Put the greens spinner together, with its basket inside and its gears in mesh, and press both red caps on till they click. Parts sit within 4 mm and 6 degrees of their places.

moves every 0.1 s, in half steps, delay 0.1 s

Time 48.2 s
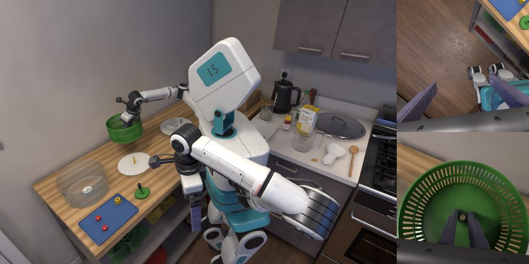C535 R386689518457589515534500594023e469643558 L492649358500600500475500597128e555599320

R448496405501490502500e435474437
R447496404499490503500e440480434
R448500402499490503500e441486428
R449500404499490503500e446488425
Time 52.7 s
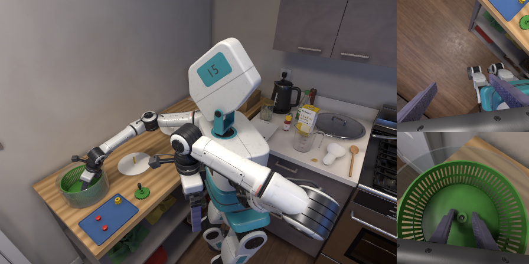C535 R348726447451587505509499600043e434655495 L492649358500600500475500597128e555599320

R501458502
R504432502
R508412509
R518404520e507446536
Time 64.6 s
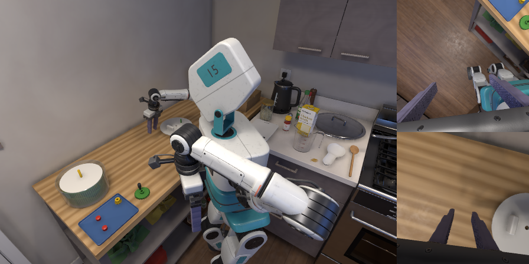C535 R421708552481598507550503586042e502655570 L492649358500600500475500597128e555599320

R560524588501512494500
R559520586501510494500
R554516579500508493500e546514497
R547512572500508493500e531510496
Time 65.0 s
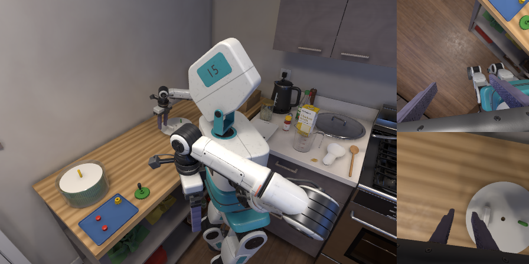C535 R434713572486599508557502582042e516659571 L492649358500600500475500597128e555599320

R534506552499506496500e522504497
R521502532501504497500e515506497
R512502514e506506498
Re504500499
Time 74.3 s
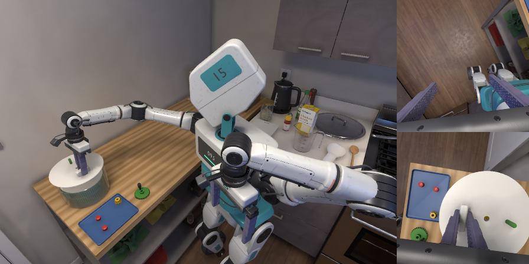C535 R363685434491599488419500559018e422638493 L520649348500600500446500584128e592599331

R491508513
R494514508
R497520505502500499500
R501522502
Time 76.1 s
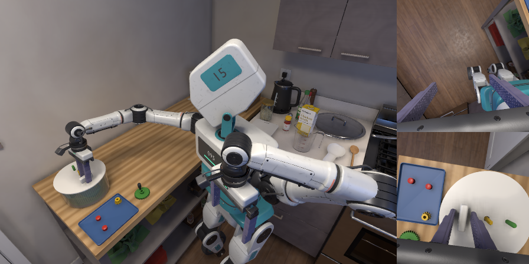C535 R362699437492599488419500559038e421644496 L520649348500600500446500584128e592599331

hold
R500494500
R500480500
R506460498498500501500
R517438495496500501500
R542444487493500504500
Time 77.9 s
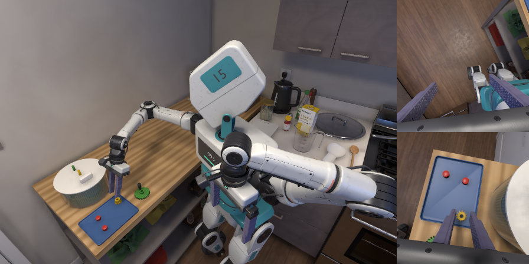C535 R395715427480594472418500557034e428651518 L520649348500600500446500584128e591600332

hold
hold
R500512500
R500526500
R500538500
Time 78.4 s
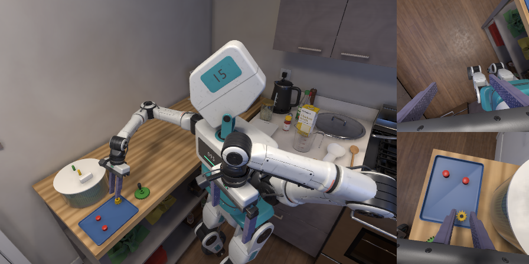C535 R395716427480594472418500557034e428652518 L521649348500600500446500584128e591600332

R500544500
R499538498
R500526500
R502512499
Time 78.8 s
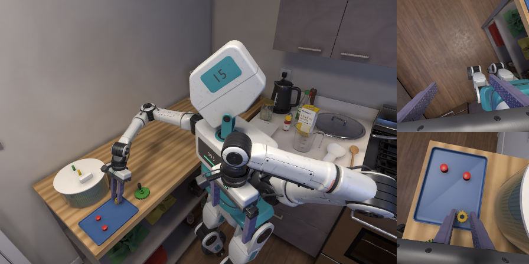C535 R395725427481594472418500557034e428655518 L520649348500600500446500584128e591600332

hold
hold
R500500500499500498467
hold
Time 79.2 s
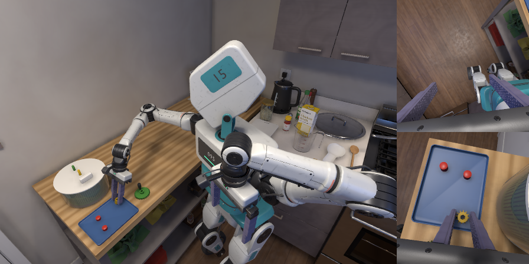C535 R395727427480594472418500557034e428655518 L520649348500600500446500584128e591600332

hold
hold
hold
hold
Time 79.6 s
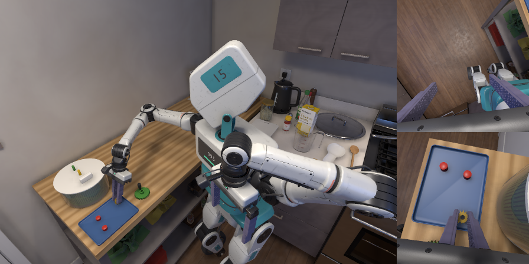C535 R395727427481594472418501557021e428655518 L520649348500600500446500584128e591600332

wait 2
R500488500
R500474500
R498452501
R496432501500502500500
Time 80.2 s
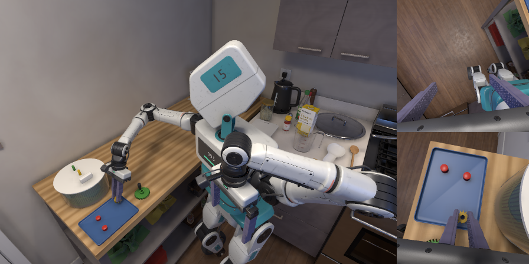C535 R395723427481594472418501557021e428654518 L520649348500600500446500584128e591600332

R493416504
R486406508
R478404512e502464501
R469408517e501464498
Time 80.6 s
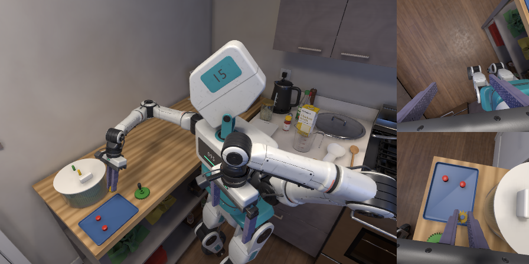C535 R393703428481594472418501558021e429650518 L520649348500600500446500584128e591600332

R457416524e498478492
R444430530e498482492
R431448537
R423462544501502502500
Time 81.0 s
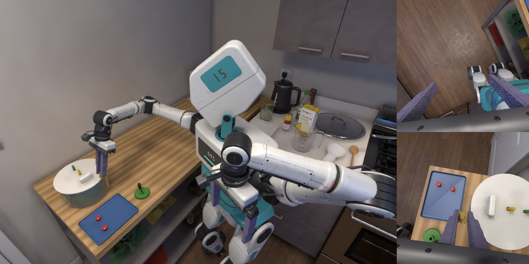C535 R382686434481594472418501557021e428643517 L520649348500600500446500584128e591600332

R418478547
R415492546
R420502542
R431506537
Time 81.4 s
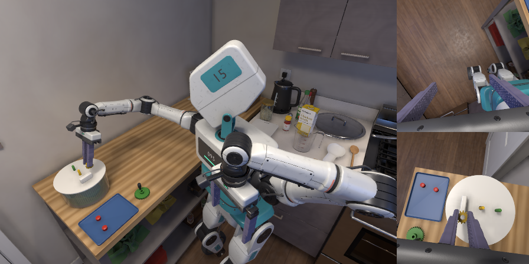C535 R364682445481594472418501558021e427642514 L520649348500600500446500584128e591600332

R452504528501502502500
R471502516
R487502506
hold
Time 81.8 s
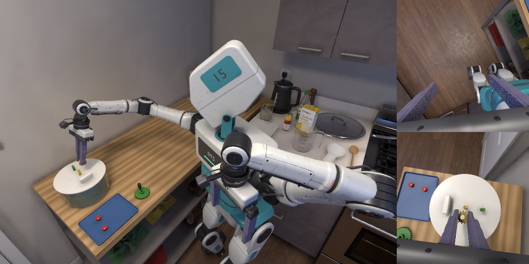C535 R355682450481594472419501558021e426642511 L520649348500600500446500584128e591600332

R500500500
hold
hold
R492500494
R482500486500498500500
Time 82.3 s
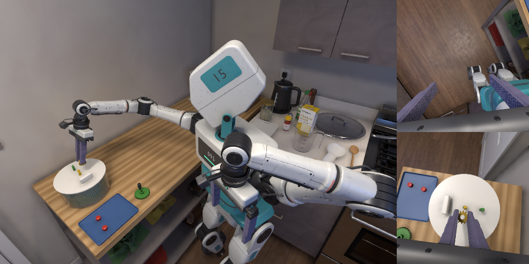C535 R354682450480594472419500559021e426642510 L520649348500600500446500584128e591600332

R478506479
R476510480
R484516486
R492522494
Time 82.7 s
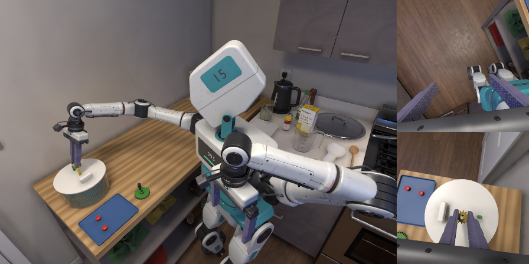C535 R349684446481594472418501558021e423641504 L520649348500600500446500584128e591600332

R498524501
R500522500
R500522500
R500526500
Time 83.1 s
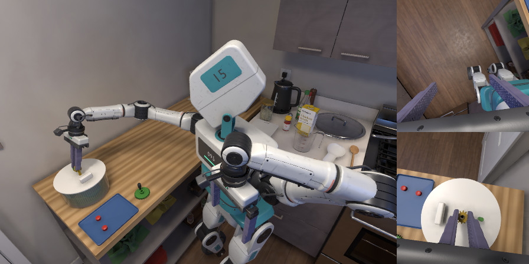C535 R349689445481594472418500558021e423643504 L520649348500600500446500584128e591600332

R500528500
R500526500
R500520500
R500514500
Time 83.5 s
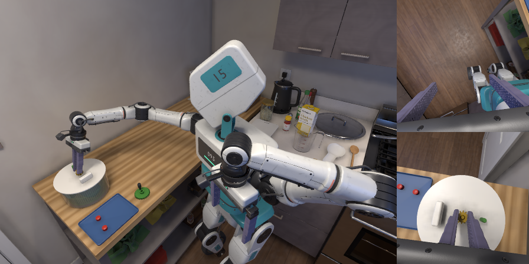C535 R349695445481594472418500558021e423646505 L520649348500600500446500584128e591600332

R500508500
hold
hold
R500500500500500500520
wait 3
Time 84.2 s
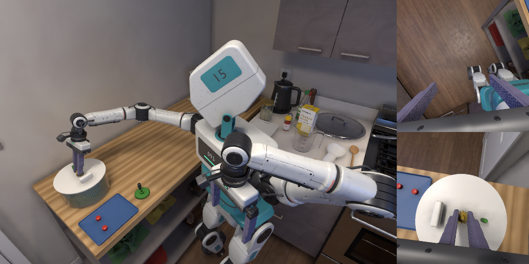C535 R349696445481594472418500558021e423647505 L520649348500600500446500584128e591600332

hold
hold
R500498500
R500488500
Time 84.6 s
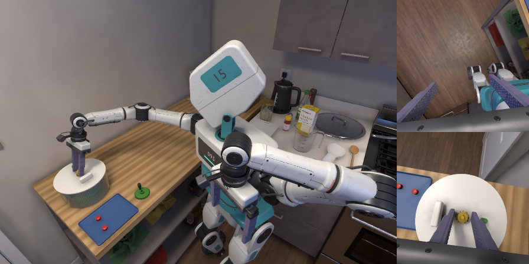C535 R349696445481594472418500558041e423647505 L520649348500600500446500584128e591600332

R502472501
R515450500500496500500
R533438499500494500500
R565456501500492500500
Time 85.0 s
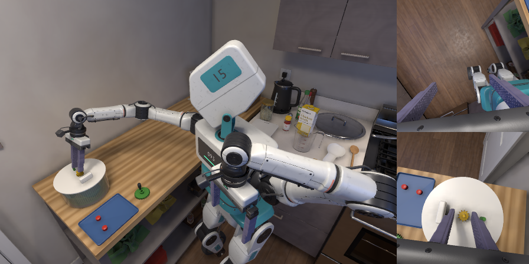C535 R351688445481594472417500556041e424644505 L520649348500600500446500584128e591600332

R594484501499490498500e527498567
R604504501499490498500
R606520500501490498500
R606530500499490498500
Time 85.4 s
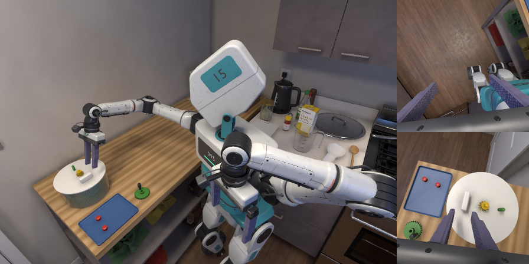C535 R371685445482594471414500551041e429644518 L521649348500600500446500584128e591600332

R606536500499490498500
R604540501499488498500
R601544499499488498500
R599548500499490498500
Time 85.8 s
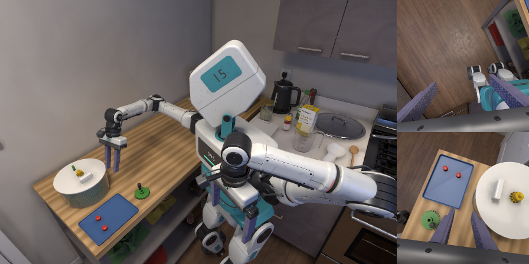C535 R394693446484594469410499544041e436648530 L520649348500600500446500584128e591600332

R595552499499490498500
R585554500499490498500
R570554500499490498500
R544542501
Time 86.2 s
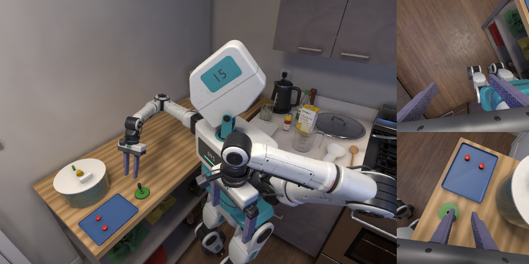C535 R414705446486594468407499537041e443651538 L521649348500600500446500584128e591600332

R523528500499496498500
R508516500
hold
hold
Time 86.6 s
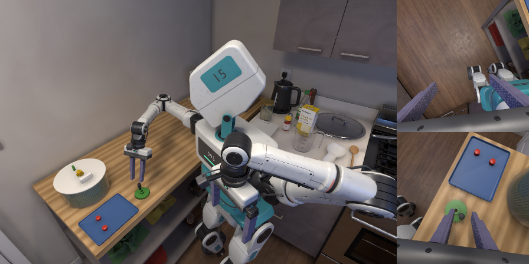C535 R418710446488594468406500535041e445652540 L520649348500600500446500584128e591600332

hold
R502514499
R502528499
R500540500502500499500
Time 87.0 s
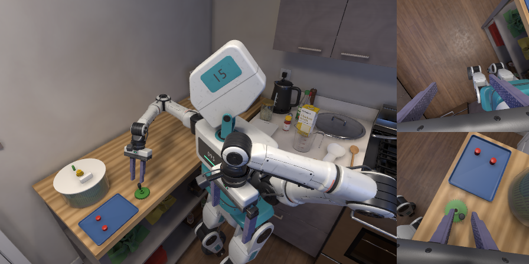C535 R419711445488594468406500535041e445652540 L521649348500600500446500584128e591600332

R500546500
R500540500
R501528502
hold
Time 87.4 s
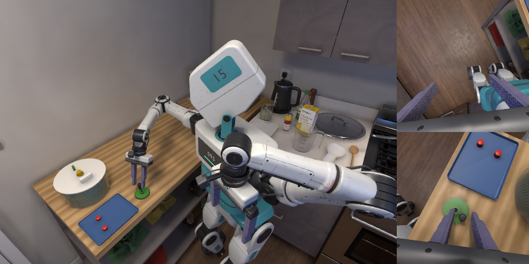C535 R419721445488594468406500534041e445653540 L520649348500600500446500584128e591600332

R500502500
hold
R500500500500500500460
hold
hold
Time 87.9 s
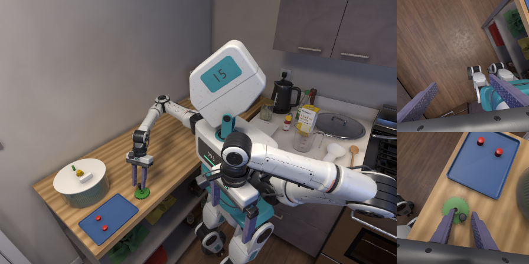C535 R419722446488594468406500535037e445654540 L520649348500600500446500584128e591600332

hold
hold
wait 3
R500486500
R498470501499504498500
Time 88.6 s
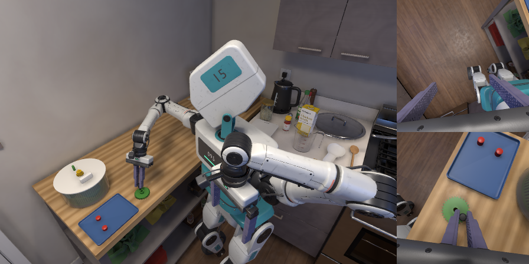C535 R419722446488594469406500535017e445654540 L520649348500600500446500584128e591600332

R490444503503522495500
R481422507507540494500
R464414512509550494500e476478471
R446412517507556494500e473474468
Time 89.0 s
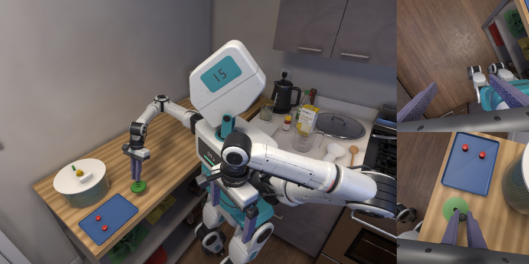C535 R416708447486595474416502554017e443652538 L520649348500600500446500584128e591600332

R431418519507558494500e469474463
R421426522505558496500e471474462
R415434523506558500500
R410440527505558503500
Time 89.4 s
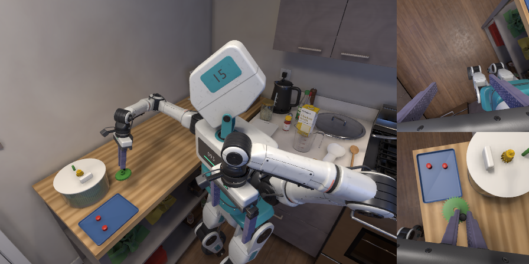C535 R399690451481597486447502585017e436646530 L520649348500600500446500584128e591600332

R404448526504558505500
R402454527504558507500
R400460527502558508500
R398468528501558510500
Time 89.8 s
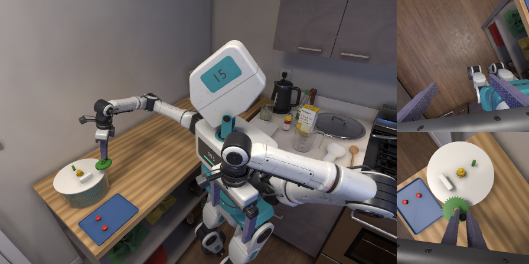C535 R378679457475597499490498599017e431641520 L520649348500600500446500584128e591600332

R400482527501554512500
R409494525501546512500
R438508517501532510500
R467516509500520508500
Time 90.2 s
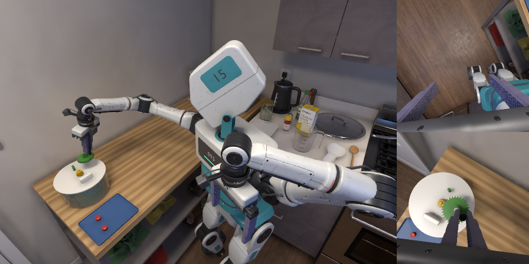C535 R358675463471595510529499596017e426637509 L520649348500600500446500584128e591600332

R485512504
R496504501501502502500
hold
hold
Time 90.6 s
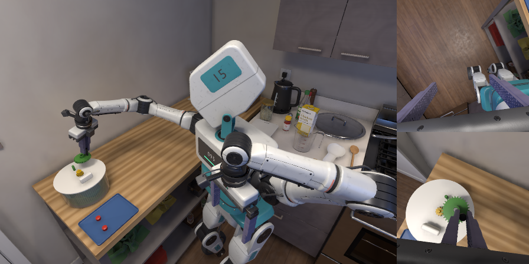C535 R356677464469594512535500594017e425638508 L520649348500600500446500584128e591600332

R489502497500498500500
R475502490500496500500
R460502482500494500500
R452502478501492502500
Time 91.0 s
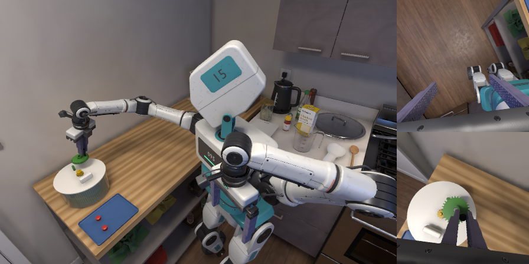C535 R352677462469594511533500594017e425638505 L520649348500600500446500584128e591600332

R458504482501494502500
R470508488
R481514491
R491518496
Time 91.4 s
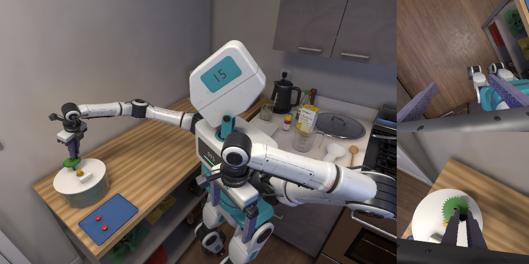C535 R344679459468594510530500595017e422637496 L520649348500600500446500584128e591600332

R496522499
R498522501
R500522500
R502524499
